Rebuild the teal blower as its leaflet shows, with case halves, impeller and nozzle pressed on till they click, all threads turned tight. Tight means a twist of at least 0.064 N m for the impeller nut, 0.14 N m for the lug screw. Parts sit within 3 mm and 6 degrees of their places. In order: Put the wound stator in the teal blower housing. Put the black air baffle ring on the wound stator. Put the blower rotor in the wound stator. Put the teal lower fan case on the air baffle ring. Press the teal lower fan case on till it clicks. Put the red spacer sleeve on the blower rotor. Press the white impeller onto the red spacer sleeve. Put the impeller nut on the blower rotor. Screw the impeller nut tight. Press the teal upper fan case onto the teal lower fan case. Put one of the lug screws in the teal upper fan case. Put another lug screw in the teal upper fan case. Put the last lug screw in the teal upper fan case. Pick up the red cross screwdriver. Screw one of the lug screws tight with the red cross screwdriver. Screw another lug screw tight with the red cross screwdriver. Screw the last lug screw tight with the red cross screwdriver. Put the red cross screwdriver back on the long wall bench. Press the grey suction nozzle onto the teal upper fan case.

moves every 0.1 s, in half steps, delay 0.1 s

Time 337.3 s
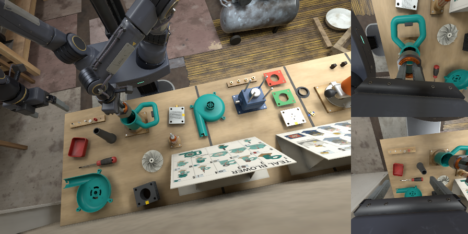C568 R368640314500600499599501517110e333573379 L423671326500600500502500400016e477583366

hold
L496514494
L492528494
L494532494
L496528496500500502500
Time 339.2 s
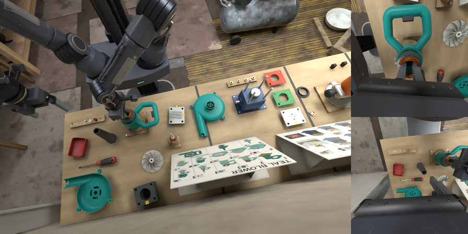C568 R368640314500600499599501517110e333573379 L422686326499600500503500400016e475588359

L498546496
L498546496
L496540498
L496532496
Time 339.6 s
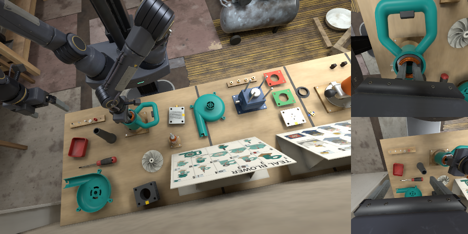C568 R368640314500600499599501517110e333573379 L422696326499600500503500400016e473591355

L498524496
L498516496
L498510498
hold
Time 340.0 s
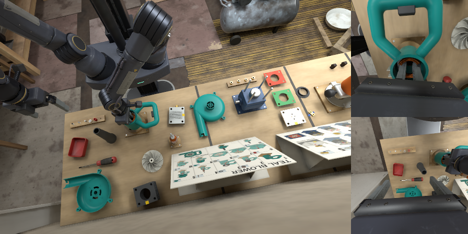C568 R368640314500600499599501517110e333573379 L422701325499600500503500400016e471593352

hold
L498502496500500500492
L498502496500500500492
L498502496500500500492
hold
L498502496500500500495
L498502498500500500495
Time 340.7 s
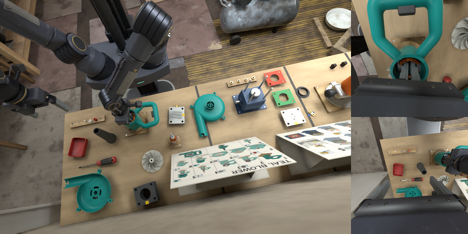C568 R368640314500600499599501517110e333573379 L422701326499600500503500400005e471593352

hold
hold
hold
hold
